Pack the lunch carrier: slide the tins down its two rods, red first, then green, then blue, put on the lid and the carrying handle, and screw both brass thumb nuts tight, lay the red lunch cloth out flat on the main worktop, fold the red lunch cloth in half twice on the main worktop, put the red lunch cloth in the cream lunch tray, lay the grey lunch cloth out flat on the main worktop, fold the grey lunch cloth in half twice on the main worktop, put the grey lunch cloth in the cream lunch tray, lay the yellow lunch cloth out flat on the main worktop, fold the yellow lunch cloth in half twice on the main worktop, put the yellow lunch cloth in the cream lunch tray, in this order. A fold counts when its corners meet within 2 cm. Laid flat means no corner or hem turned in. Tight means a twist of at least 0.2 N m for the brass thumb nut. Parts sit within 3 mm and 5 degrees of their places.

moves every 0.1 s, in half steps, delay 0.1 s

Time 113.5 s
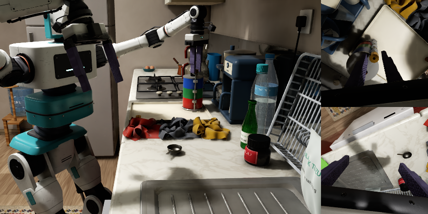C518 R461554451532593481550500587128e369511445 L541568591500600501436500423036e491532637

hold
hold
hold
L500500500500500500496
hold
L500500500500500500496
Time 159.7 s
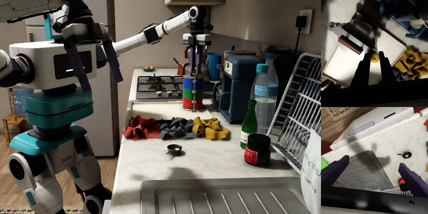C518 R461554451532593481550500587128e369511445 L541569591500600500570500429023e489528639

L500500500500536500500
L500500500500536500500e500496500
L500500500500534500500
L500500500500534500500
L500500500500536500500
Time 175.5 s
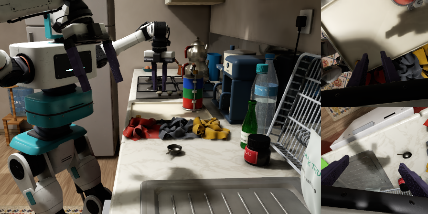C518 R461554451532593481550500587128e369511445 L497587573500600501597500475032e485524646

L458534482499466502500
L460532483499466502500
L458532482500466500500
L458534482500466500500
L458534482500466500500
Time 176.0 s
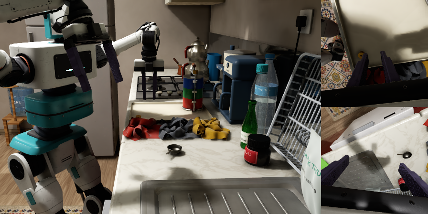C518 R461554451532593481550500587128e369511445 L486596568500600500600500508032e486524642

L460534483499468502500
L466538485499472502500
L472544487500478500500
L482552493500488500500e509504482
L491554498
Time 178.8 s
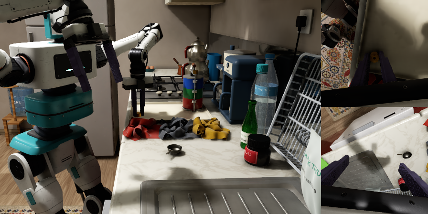C518 R461554451532593481550500587128e369511445 L475612563500600500590500543023e490525634

L519466521500466500500e485490531
L523472526502466501500e485494537
L523474529500466500500e484498536
L523476529500466500500e484500536
L524474527500466500500
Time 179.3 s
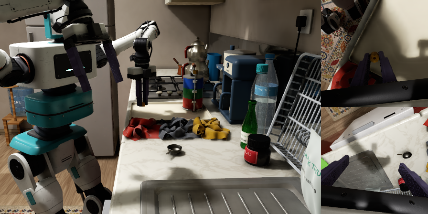C518 R461554451532593481550500587128e369511445 L480602568500600500572500569023e486523643

L524474527502466501500
L524474527503466500500
L523474529501466498500
L523474529500466500500
L524474527500466500500
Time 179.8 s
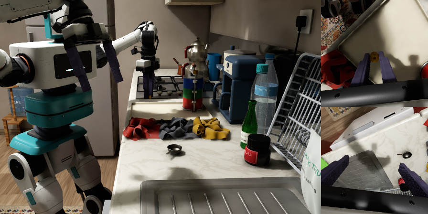C518 R461554451532593481550500587128e369511445 L487594576500600500546500589023e482524651

L524474527500466500500
L524474527501466498500e485498519
L523474529503466500500e486496517
L521474528502466501500e487498516
L524474527500466500500
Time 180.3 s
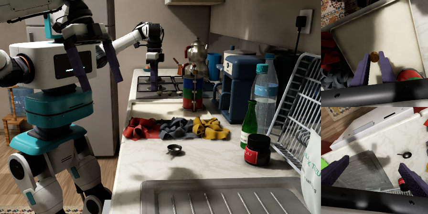C518 R461554451532593481550500587128e369511445 L493587584500600500515500599023e478525657

L524474527500466500500
L524474527500466500500
L524474527501466498500
L523474529501466498500
L523474529500464500500
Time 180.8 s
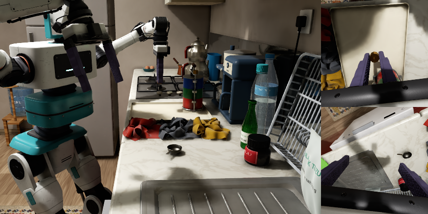C518 R461554451532593481550500587128e369511445 L500580591500600499482501598023e475526662

L524474527500464500500
L524480525502466501500
L524484525503466500500
L524488525501466498500
L524488525500466500500e492496507
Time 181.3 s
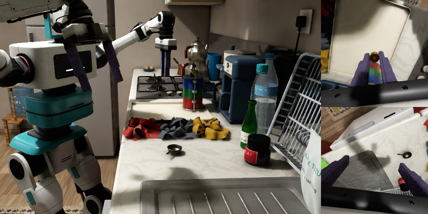C518 R461554451532593481550500587128e369511445 L506574599499600500450500587023e474527663

L524490525500466500500
L524490522501466498500
L524490522501466498500e504512501
L524490525500466500500
L524490525500466500500
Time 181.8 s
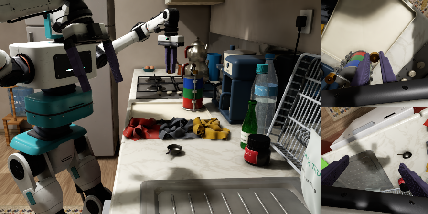C518 R461554451532593481550500587128e369511445 L513571605500600500425500566023e473527665

L525488523500466500500
L524488522500466500500
L522490523501466498500
L524490525501466498500
L524490525500466500500
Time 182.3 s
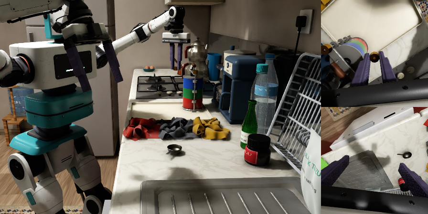C518 R461554451532593481550500587128e369511445 L519568612500600500407500538023e473528665

L525490523500466500500
L525490523500466500500
L522490523502468501500e498488496
L521490522501470498500
L516492515501478498500
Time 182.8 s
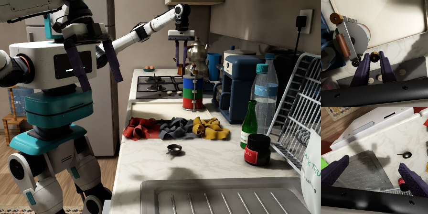C518 R461554451532593481550500587128e369511445 L526565619499600499400499506023e473526664

L511496509500486500500
L505498504
L502498501501498498500
hold
hold
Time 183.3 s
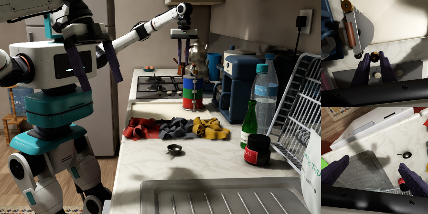C518 R461554451532593481550500587128e369511445 L528564621500600500400500494023e473526663

hold
L503500500
L510500500
L517500501
L524502502
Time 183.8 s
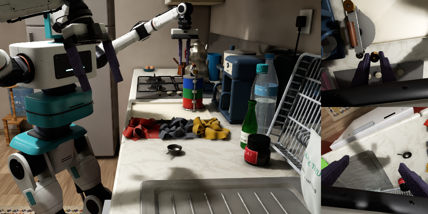C518 R461554451532593481550500587128e369511445 L530564621500600500400500494023e474525663

L529500503
L530500501
L530500501
L527500501
L522500502
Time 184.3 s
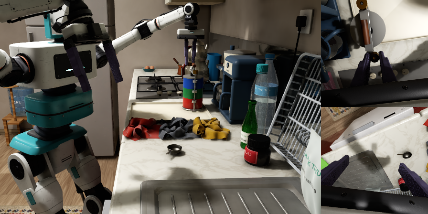C518 R461554451532593481550500587128e369511445 L538564622500600500400500494023e477523658

L514500501
hold
hold
hold
hold
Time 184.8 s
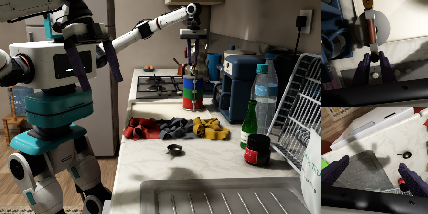C518 R461554451532593481550500587128e369511445 L540564622500600500400500494023e478522656

L500502500
L500504500
L500506500
L500506500
L500506500
L500506500
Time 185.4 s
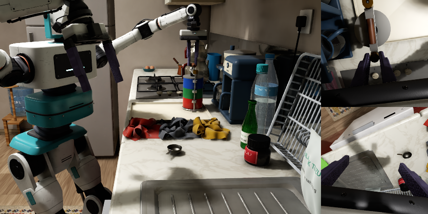C518 R461554451532593481550500587128e369511445 L540565622500600500400500494023e478523656

L500506500
L500504500
L500504500
L500506500
L500506500
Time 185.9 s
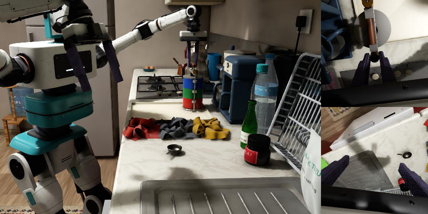C518 R461554451532593481550500587128e369511445 L540567622500600500400500494023e478524656

L500506500
L500506500
L500506500
L500508500
L500500500
hold
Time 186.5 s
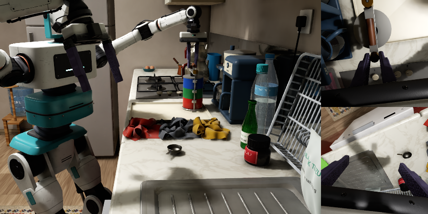C518 R460554451532593481550500587128e369511445 L540568622500600500400500494023e478524657

hold
hold
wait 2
L500500500500530500500
L500500500500562500500
L500500500500572500500
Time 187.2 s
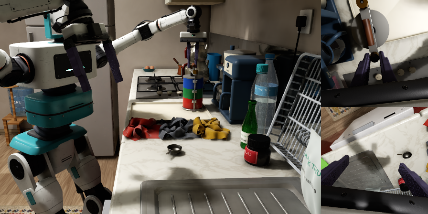C518 R461554451532593481550500587128e369511445 L540568622500600500400500510023e478524657

L500500500500572500500
L500500500500572500500e500498500
L499500502500572500500
L499500502500572500500
L500500500500570500500
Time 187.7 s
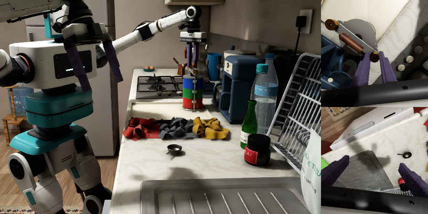C518 R461554451532593481550500587128e369511445 L540568622500600500429500571023e479525657

L500500500500570500500
L499500502500572500500e500498500
L499500502500572500500
L499500502500572500500
L499500502500572500500
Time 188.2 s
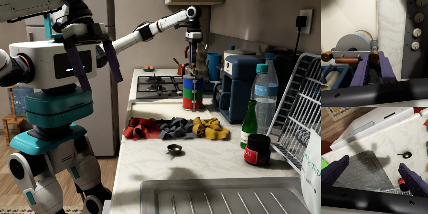C518 R461554451532593481550500587128e369511445 L540568622500600500490500599023e479526657

L499500502500572500500
L499500502500572500500e501498498
L499500502500572500500
L499500502500572500500
L499500502500572500500
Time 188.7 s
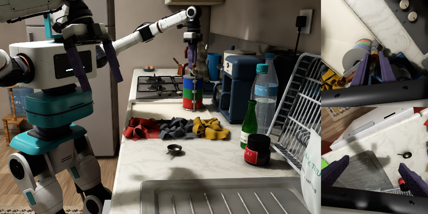C518 R461554451532593481550500587128e369511445 L540568622500600500555500583023e479527657

L499500502500572500500
L499500502500572500500e500500500
L499500502500572500500
L499500502500572500500
L499500502500572500500e499500502
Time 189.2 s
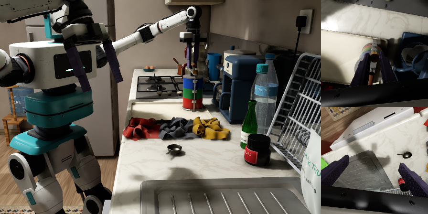C518 R461554451532593481550500587128e369511445 L540568621500600500596500529023e480528657

L499500502500572500500
L499500502500572500500
L499500502500572500500
L499500502500572500500e499500502
L500500500500572500500
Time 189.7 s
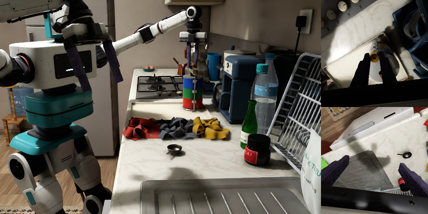C518 R461554451532593481550500587128e369511445 L540568622500600500593500462023e480529657

L500500500500572500500
L500500500500572500500
L499500502500572500500e499500502
L499500502500568500500
L500500500500542500500
